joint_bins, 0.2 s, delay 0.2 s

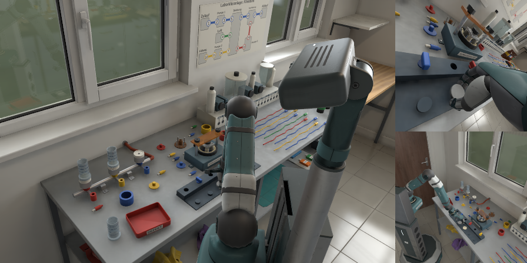R joints 86 44 116 -16 0, 117 -532 27, 0 0 -100, 8 -100 0, 37, tips 15 19 124, 21 71 126, 4 71 125. Torso joints 653. Base. Camera 115 641 1025, 9 -85 -53, -99 -14 5

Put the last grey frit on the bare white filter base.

128 120 131 134 128 56 127 126 128 128 128 128 129 127 128 128 128 128 128
